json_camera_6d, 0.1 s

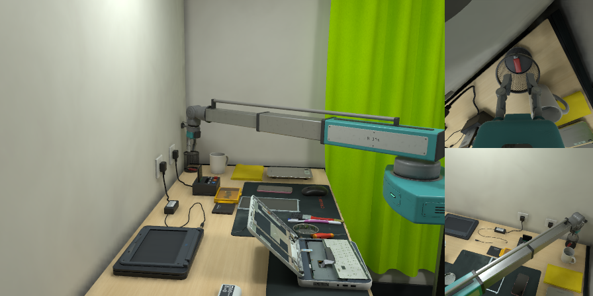R -159 5 2165, -11 94 32, 68 -16 72, 24. Camera 602, 0 -97 -22
{"arm": {"position": [-0.159, 0.005, 2.165], "rotation": [-0.727, -0.297, 0.619, 0.677, -0.163, 0.718], "gripper": 0.024}}

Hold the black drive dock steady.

{"arm": {"position": [-0.159, 0.006, 2.165], "rotation": [-0.727, -0.298, 0.618, 0.677, -0.162, 0.718], "gripper": 0.024}}
